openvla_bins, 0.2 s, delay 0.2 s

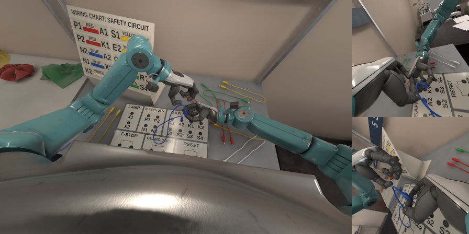R 31 -4 479, -93 34 -17, -35 -60 72, 1, tips 18 34 106, 19 56 107, 6 45 63. L 33 -54 449, 11 68 73, -93 34 -17, 11, tips 17 -28 106, 18 -65 107, 6 -43 74. Base. Camera 1424, 0 -44 -90

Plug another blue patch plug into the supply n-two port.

128 128 128 128 128 128 0 128 128 128 128 128 128 128 128 128 128 128 128 128 128 128 30 128 128 128 128 128 128 128 128 128 128 128 128
